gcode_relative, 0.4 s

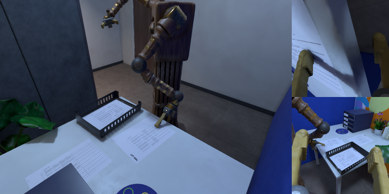R 461 -106 1237, -22 97 -7, 95 20 -22, 100. L 110 477 727, 47 40 -79, -60 -51 -62, 100. Camera 242 1191 1386, -4 -85 -53, -100 4 1

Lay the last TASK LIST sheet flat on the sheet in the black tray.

T2 G91 G1 X-30.7 Y-25.7 Z-0.5 A0.0 B0.0 C0.0 S99.9
